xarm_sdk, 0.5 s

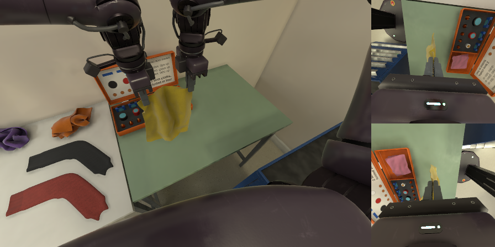R 492 -143 314, 0 1 -100, -98 -19 0, 3. L 468 13 316, 0 -1 -100, 98 18 0, 2. Base. Head -16 54. Camera 125 -22 641, 56 -16 -82, -27 -96 0
right.set_servo_cartesian([492.4, -143.1, 314.1, -179.8, 0.4, -79.2])
right.set_gripper_position(22)
left.set_servo_cartesian([468.1, 13.0, 315.6, 179.9, 0.8, 100.2])
left.set_gripper_position(15)
base.move(0.0, 0.0, 0.0)
head.move(-15.9, 54.4)

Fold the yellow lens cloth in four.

right.set_servo_cartesian([493.4, -149.3, 321.3, -180.1, 0.0, -79.5])
right.set_gripper_position(45)
left.set_servo_cartesian([469.9, 9.3, 322.9, 179.8, 0.0, 100.3])
left.set_gripper_position(0)
head.move(-16.0, 54.4)
